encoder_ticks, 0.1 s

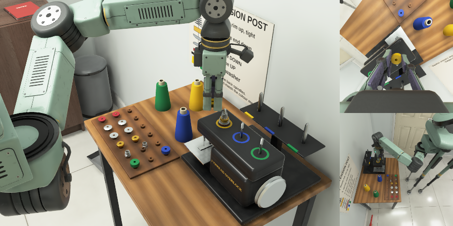R joints -66 113 75 104 64 98 -3, 674 68 215, 0 0 -100, 64 77 0, 24. Torso joints 579. Base. Camera 220 -506 715, 40 70 -59, 85 -52 -3
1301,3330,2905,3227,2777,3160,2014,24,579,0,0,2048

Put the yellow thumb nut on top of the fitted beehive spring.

1349,3347,2932,3181,2773,3152,1921,18,580,0,0,2048
